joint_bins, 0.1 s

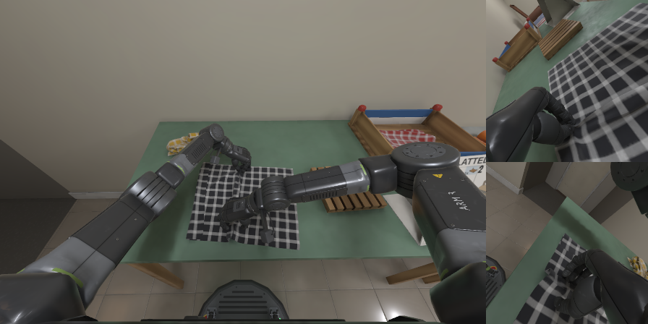R joints 78 28 -112 112 63 -31 8, 310 27 34, 0 2 -100, 7 100 2, 37, tips 15 20 125, 21 73 125, 4 73 126, -12 73 122, -28 75 109. L joints 58 3 -47 38 76 -71 -74, 562 5 15, 1 -2 -100, 0 100 -2, 0, tips 13 -39 125, 21 -48 125, 6 -48 126, -13 -47 122, -28 -49 110. Torso joints 391. Base. Head 0 48. Camera 71 0 622, 67 0 -74, 0 -100 0

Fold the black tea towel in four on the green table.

127 128 128 127 126 129 128 89 128 131 127 128 127 128 128 128 128 128 128 128 128 128 128 128 128 128 128 128 128 128 0 128 128 128 128 128 128 128 128 128 128 128 128 128 128 128 128 128 128 128 128 128
